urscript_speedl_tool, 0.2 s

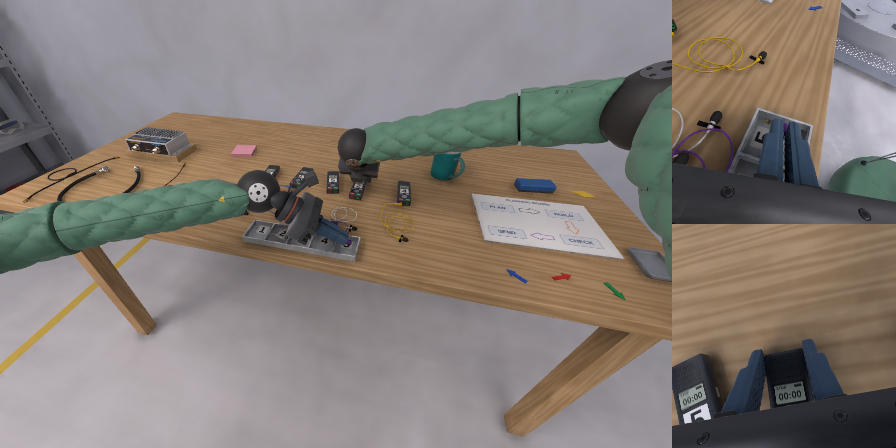R 82 459 788, 16 77 62, 97 0 -25, 37. L 15 437 482, 84 55 -7, -11 3 -99, 4. Camera 478, 0 64 77, 100 0 0

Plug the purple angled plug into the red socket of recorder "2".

speedl(in_tool([0.000, 0.000, 0.000, 0.00, 0.00, 0.00]), a=5) # right
rq_move(254) # right
speedl(in_tool([0.048, -0.161, -0.057, -0.07, -0.03, 0.06]), a=5) # left
rq_move(254) # left
